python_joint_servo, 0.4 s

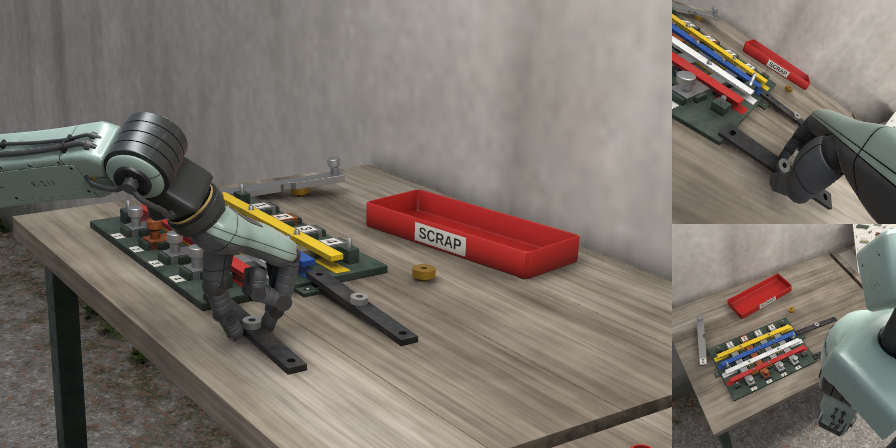R joints 64 7 95 34 -81 -54, 404 -372 7, 5 4 -100, 99 -15 4, 11, tips 21 35 148, 21 77 149, 9 54 75, -13 51 67. Torso joints 745. Base. Camera -262 -1365 501, 59 75 -30, 78 -62 1
arm.servo_j([1.115, 0.119, 1.656, 0.586, -1.408, -0.940])
arm.gripper.move(0.011)
arm.move_thumb(0.021, 0.035, 0.148)
arm.move_index(0.021, 0.077, 0.149)
arm.move_middle(0.009, 0.054, 0.075)
arm.move_ring(-0.013, 0.051, 0.067)
torso.move(0.745)
base.move(0.000, 0.000, 0.000)

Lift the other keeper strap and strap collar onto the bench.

arm.servo_j([1.115, 0.118, 1.680, 0.584, -1.427, -0.927])
arm.gripper.move(0.020)
arm.move_thumb(0.020, 0.028, 0.148)
arm.move_index(0.021, 0.080, 0.150)
arm.move_ring(-0.013, 0.052, 0.068)
